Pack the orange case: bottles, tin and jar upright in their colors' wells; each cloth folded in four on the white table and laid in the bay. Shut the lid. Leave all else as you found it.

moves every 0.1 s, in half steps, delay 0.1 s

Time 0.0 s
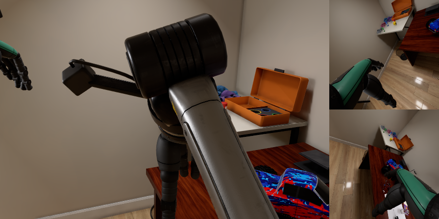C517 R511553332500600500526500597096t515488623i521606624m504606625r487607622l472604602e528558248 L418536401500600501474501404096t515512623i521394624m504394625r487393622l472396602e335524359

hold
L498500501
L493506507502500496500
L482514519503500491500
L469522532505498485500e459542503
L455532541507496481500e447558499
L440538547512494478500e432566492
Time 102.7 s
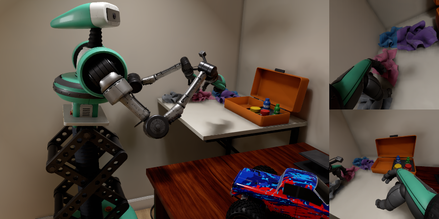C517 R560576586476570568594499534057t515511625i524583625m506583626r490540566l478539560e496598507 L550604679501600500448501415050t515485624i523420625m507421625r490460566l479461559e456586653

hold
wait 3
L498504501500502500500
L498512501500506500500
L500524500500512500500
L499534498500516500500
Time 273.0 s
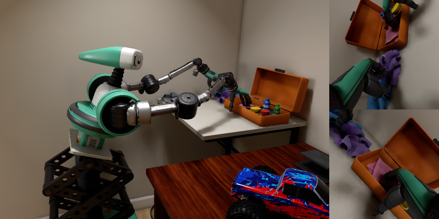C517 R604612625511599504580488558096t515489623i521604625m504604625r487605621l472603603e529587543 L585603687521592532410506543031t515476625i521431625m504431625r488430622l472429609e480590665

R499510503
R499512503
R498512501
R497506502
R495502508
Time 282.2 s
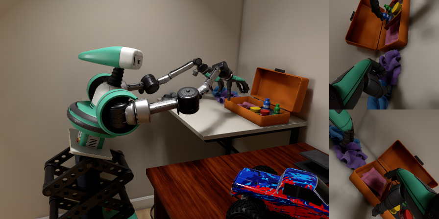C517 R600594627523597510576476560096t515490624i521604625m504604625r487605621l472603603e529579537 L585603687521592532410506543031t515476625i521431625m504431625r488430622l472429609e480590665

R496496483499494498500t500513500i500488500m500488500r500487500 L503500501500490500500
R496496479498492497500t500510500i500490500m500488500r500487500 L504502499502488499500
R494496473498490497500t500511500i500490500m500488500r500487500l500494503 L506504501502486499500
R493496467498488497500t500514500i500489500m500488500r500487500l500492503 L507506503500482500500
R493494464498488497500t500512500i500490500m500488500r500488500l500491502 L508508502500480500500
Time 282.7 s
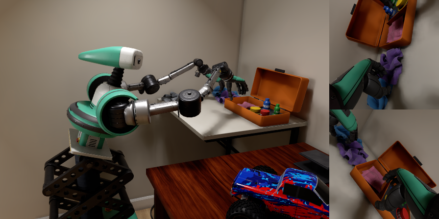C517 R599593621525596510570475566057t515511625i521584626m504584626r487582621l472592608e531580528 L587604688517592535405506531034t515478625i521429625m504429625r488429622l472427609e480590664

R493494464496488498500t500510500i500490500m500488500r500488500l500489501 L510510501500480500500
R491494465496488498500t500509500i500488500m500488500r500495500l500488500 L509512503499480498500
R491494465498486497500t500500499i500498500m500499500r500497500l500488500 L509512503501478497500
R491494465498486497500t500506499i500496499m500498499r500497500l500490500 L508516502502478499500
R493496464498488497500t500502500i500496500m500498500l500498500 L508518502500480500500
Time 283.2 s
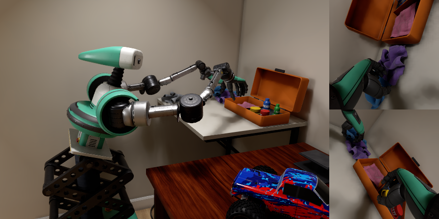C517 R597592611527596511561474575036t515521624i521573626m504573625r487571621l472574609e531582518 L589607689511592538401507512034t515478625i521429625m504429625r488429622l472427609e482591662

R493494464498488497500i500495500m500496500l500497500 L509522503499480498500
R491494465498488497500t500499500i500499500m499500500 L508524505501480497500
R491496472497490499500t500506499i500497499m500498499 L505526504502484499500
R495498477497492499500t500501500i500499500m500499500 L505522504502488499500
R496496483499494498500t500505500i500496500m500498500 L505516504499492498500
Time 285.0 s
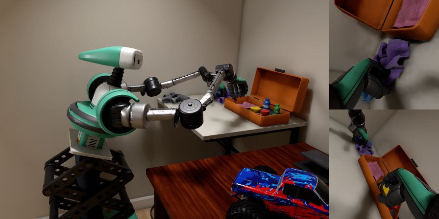C517 R595591602529595512551474582027t515526624i521568625m504568625r487569621l472571609e530584508 L591616691506592539401509494034t515478625i521429625m504429625r488429622l472427609e484593658

L499502503
L501502502
hold
hold
hold
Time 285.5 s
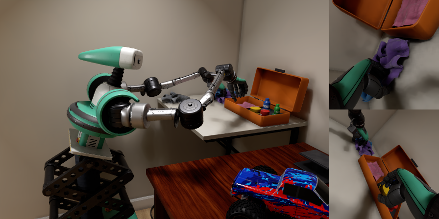C517 R595591602529595512551474582027t515526624i521568625m504568625r487569621l472571609e530584508 L592617691506592539401509494034t515478625i521429625m504429625r488429622l472427609e484593658

Lt500493500i500505500m500505500r500506500l500505500
L499502498
L501502497i500505500m500505500r500506500l500506500
L501502497t500495500i500505500m500505500r500506500l501505500
L501502497t500495500i500505500m500505500r500506500l501505500
Lt500495500i500505500m500505500r500506500l500505500
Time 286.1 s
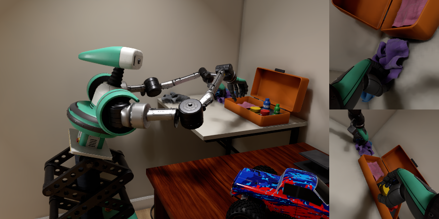C517 R595591602529595512551474582027t515526624i521568625m504568625r487569621l472571609e530584508 L592617690506592539401509494018t514469625i521436626m504437625r488438622l473435609e484593658

L500504500t501495500i500506500m500505500r500506500l500504500
Lt501495500i500506500m500505500r500506500l500504500
Lt500494500i500506500m500505500r500506500l500504500
Lt500494500i500507500m500505500r500506499l500504500
Lt500494500i500507500m500505500r500506499l500504500
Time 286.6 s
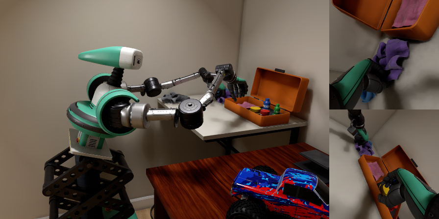C517 R595591601529595512551474582027t515526624i521568625m504568625r487569621l472571609e530584508 L592617690507592539401510494005t515462625i521442626m504443626r488446622l472441609e484593658

Lt500493500i500509499m500506500r500506500l500504500
Lt500492499i500504498m500506499l500504500
Lt500495499m500507499l500504500
Lt501492497i499508497m500504497l500506500
Lt501486496i499513497m500506497
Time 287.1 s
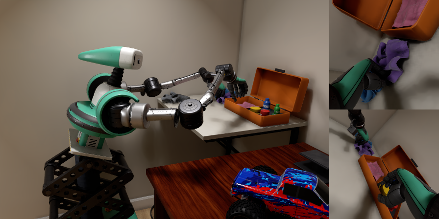C517 R595591601529595512551474582027t515526624i521568625m504568625r487569621l472571609e530584508 L592617690507592539401510494001t514461626i521444626m504447627r488453622l472448609e484593658

Lt501484495i499514496
Lm500506497
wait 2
L497496499
L496488498
L495474496501500502500
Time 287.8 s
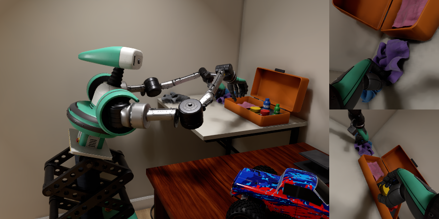C517 R595591602529595512551474582027t515526624i521568625m504568625r487569621l472571609e530584508 L592616690506592539401509494000t514462626i521446627m503447627r488453622l472451609e484593658

R499498498 L491462494500500500500
L487454487495506496500
L481452486489510490500
L478452485487514487500
L477456484488516486500
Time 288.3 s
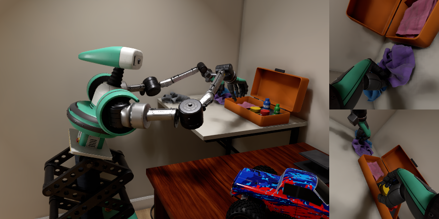C517 R595591601529595512551474582027t515526624i521568625m504568625r487569621l472571609e530584508 L589606687512593534401513498000t514462626i521446627m503447627r488453622l472451609e480595664

L477464484490514488500
L481474486491510489500
L487482492493508493500
L493490493
L496496498497502499500
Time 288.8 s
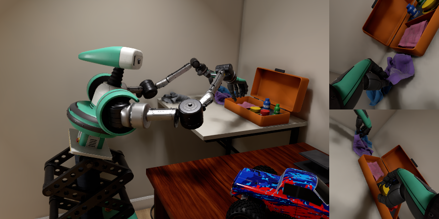C517 R595591601529595512551474582027t515526624i521568625m504568625r487569621l472571609e530584508 L584598683524594525403523507000t514461626i521446627m503447627r488453622l472451609e477599669

hold
hold
hold
L499498498
R500502500 L499500498
Re497496499 L500502500e496494501
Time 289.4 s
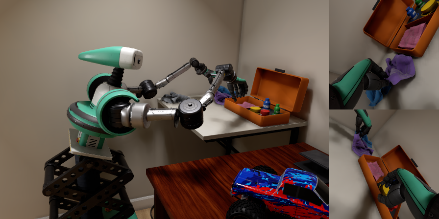C517 R595591601529595512551474582027t515526624i521568625m504568625r487569621l472571609e530584508 L584598683524594524403523507000t514461626i521446627m503447627r488453622l472451609e476599669

R500502500e493488497 L500504500e492488498
Re491482497 Le490480495
R499504498e488480496 L499502498e489478490
Re486474497 Le488474489
Re486470497 Le485468488
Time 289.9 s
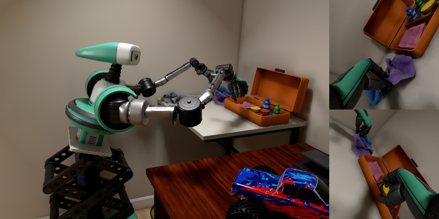C517 R595591601529595512551474582027t515526624i521568625m504568625r487569621l472571609e528579507 L584599683524594524403523508000t514461626i521446627m503447627r488453622l472451609e474594667

Re484470498 Le484466487
Re484468498 Le486464485
R499502498e484470498 Le487464484
Re486470500 Le487464484
R500500500e487472502 L498500501e490464485
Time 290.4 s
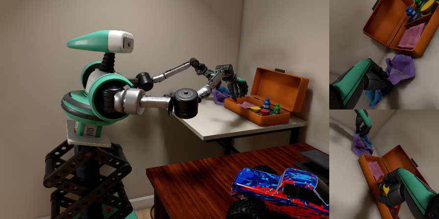C517 R595591601528595512551474582027t515526624i521568625m504568625r487569621l472571609e524571507 L584599683524594524403523508000t514461626i521446627m503447627r488453622l472451609e470584663

R498498501499500498500e488474503 Le491468487
Re489480502 L499500498e494474487
R499498498e493484500 L499498498e496480491
Re496490501 Le497486495
hold
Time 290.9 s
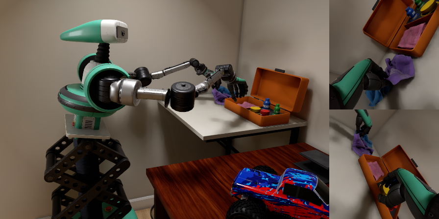C517 R595591601529595512551474582027t515526624i521568625m504568625r487569621l472571609e521566508 L584599683524594524403523508000t514461626i521446627m503447627r488453622l472451609e469577660

hold
hold
hold
hold
R497496495500498500500 L497488492499502498500
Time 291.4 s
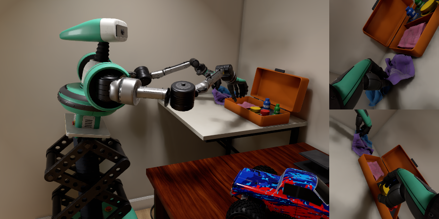C517 R595591602529595512551474582027t515526624i521568625m504568625r487569621l472571609e521566508 L584599683524594524403523508000t514461626i521446627m503447627r488453622l472451609e469577660

R496498491501496502500 L496480486499504498500
R496498486501494502500 L493470478499508498500
R493496483501492502500 L489462469498512497500
R492496477501490504500 L486454457495516496500
R491496472501488504500 L483450449495518496500
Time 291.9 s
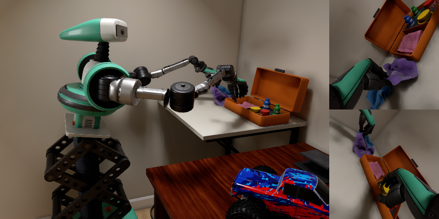C517 R594591598527595514547474584027t515526624i521568625m504568625r487569621l472571609e521566504 L583592677528594521404525514000t514461626i521446627m503447627r488453622l472451609e467578662

R490496471502486503500 L482450443495520496500
R489498469502486503500 L482456440495520496500
R489498469501488504500 L483464434498518497500
R490496471502488506500 L486472431502516499500
R490496471503486505500 L485476426504514499500
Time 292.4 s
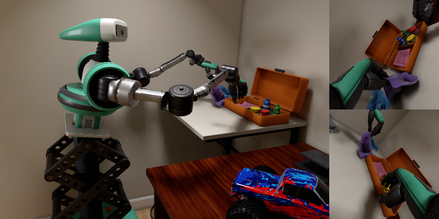C517 R591590590522596518538475589027t515526624i521568625m504568625r487569621l472571609e519568498 L578581660534593513409529530000t515461626i521446627m503447627r488453622l472451609e466580663

R491498468501486504500 L486476423506514501500
R489496469501486504500 L483478420506514501500
R490496471501488504500 L482480421507514500500
R490498471502488503500 L478488423506514498500
R490498471503486505500 L475492428504514499500
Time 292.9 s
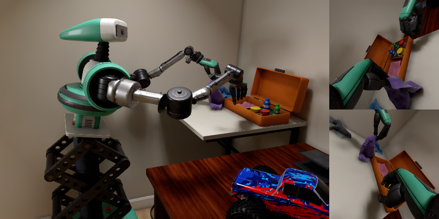C517 R589590583516596521529475593027t515526624i521568625m504568625r487569621l472571609e518569494 L574576641535593514413527541000t515461626i521446627m503447627r488453622l472451609e467581660

R492496469502486506500 L468500430504512502500
R490496471501486504500 L463506429504510502500
R490498471501488504500 L456514436503510501500e491520504
R490498471501488504500 L452520448501508502500
R491498475502490503500 L455524472501506504500
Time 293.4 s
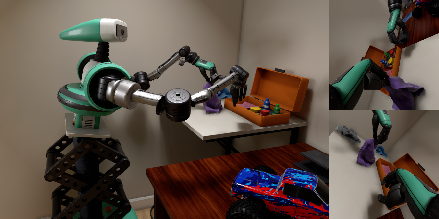C517 R587589575510597524518474595027t515526624i521568625m504568625r487569621l472571609e516570491 L565577622537592514418525552000t515461626i522446627m503447627r488453622l472451609e467585659

R492496481502492503500 L463524495499502506500
R494498487499494503500 L473518506499500506500
R497498492498496501500 L482512509499500506500
R499498496500498500500 L492504505
L497502502
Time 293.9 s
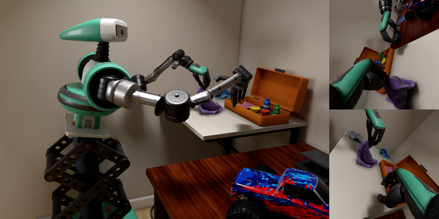C517 R585589570506597525512474596027t515526624i521568625m504568625r487569621l472571609e516570489 L556583620533593512418522553000t515461626i522446627m503447627r488453622l472451609e462590662

hold
hold
hold
hold
hold
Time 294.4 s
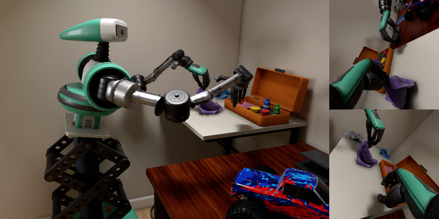C517 R585589570506597525512474596027t515526624i521568625m504568625r487569621l472571609e516570489 L556583620533594512418522553000t515461626i522446627m503447627r488453622l472451609e462590662

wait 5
Le503512486
Le509530466
Re501494497 L499500498e512540449
Le512540442
L499500498e512534437
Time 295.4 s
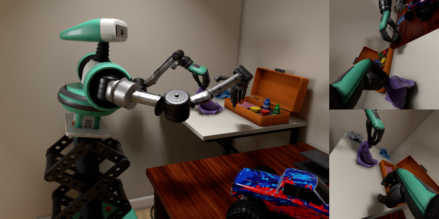C517 R585589570506597525512474596027t515526624i521568625m504568625r487569621l472571609e516570489 L556583620533594512418522553000t515461626i522446627m503447627r488453622l472451609e464598653

L499502498e509526448
Le504512473
hold
hold
hold
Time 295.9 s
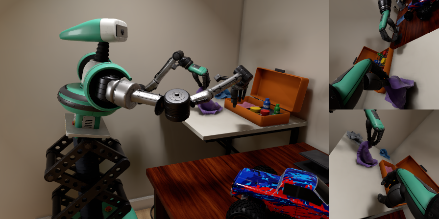C517 R585589570506597525512474596027t515526624i521568625m504568625r487569621l472571609e516569489 L556583620533593512418522553000t515461626i522446627m503447627r488453622l472451609e465601646

hold
R496502505500498500500 L497504507498500501500
R492504510499498498500 L494510513497498502500e489502519
R487506516496496498500 L490518521498496504500e483500533
R481508522496494498500 L486524526496496505500e477500541
R475510531496492498500 L484534534494494506500e471506543
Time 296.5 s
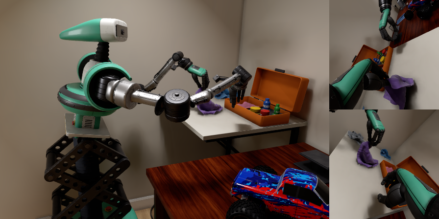C517 R583590572506597524509475597027t515526624i521568625m504568625r487569621l472571609e516570489 L555586623531594512417521551000t515461626i522446627m503447627r488453622l472451609e462601652

R473514535493492497500 L481542541494492509500e469514532
R470514539492490495500 L481544544492490510500
R470514539494490494500 L481546544492490510500
R469514537495490496500 L481548544494488509500
R471514536495490496500 L481546541495488508500
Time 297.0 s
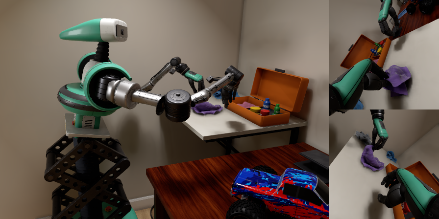C517 R576594582508598519500481598027t515526624i521568625m504568625r487569621l472571609e517571492 L549598634523597507411517543000t515461626i522446627m503447627r488453622l472451609e453607658

R475512531495492496500 L484540534494490506500
R479510523496494498500 L489534527496490505500
R487506516497496499500 L492524517
R490504511497498499500 L495514508499496503500
L498506504
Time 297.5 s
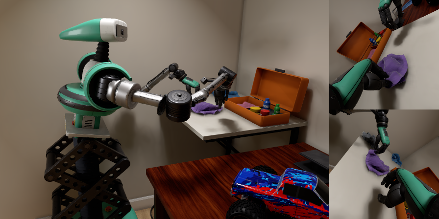C517 R570597588509598516494484599027t515526624i521568625m504568625r487569621l472571609e518572495 L546607641518598506408515535000t515461626i522446627m503447627r488453622l472451609e448610660

hold
hold
hold
L501488494501500497500
L503476491503500493500
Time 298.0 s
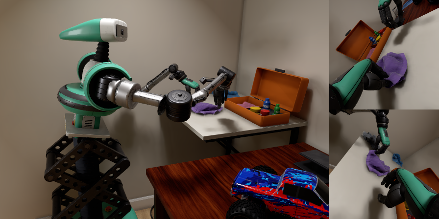C517 R570597589509598516494485599027t515526624i521568625m504568625r487569621l472571609e518572495 L546607641518598506407515534000t515461626i522446627m503447627r488453622l472451609e448610660

L507462486503502491500
L510450482505502490500
L515434478507502486500
L517422475508504483500
L520416472508504483500
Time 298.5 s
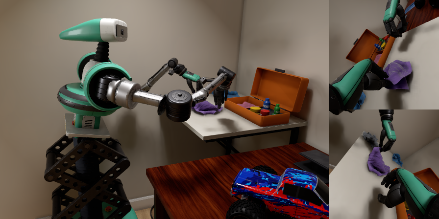C517 R570597589509598516494485599027t515526624i521568625m504568625r487569621l472571609e518572495 L550592636529595510410523537000t515461626i522446627m503447627r488453622l472451609e454605659

L521414474509504485500
L523414477507504486500
L523416480507506486500
L520430482506504487500
L516444487505502490500
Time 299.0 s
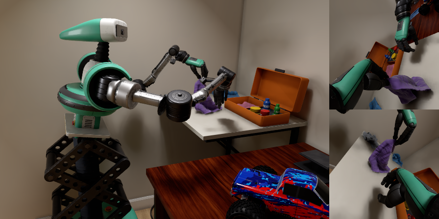C517 R570597589509598516494485599027t515526624i521568625m504568625r487569621l472571609e518572495 L556570630542590515415532543000t515461626i522446627m503447627r488453622l472451609e464595657

L512460492503502493500
L507474496501502494500
L503488498
hold
hold
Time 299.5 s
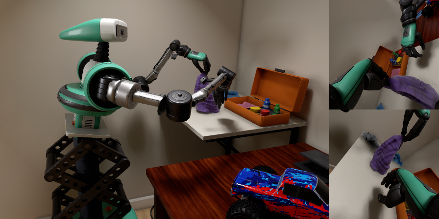C517 R570597589509598516494485599027t515526624i521568625m504568625r487569621l472571609e518572495 L558564629545588516417535544000t515461626i522446627m503447627r488453622l472451609e466591656

hold
hold
hold
hold
hold
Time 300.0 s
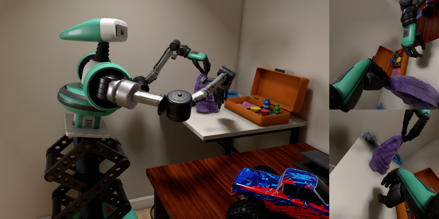C517 R570597589509598516494485599027t515526624i521568625m504568625r487569621l472571609e518572495 L558564629545588516417535544000t515461626i522446627m503447627r488453622l472451609e466591656

hold
hold
hold
hold
hold
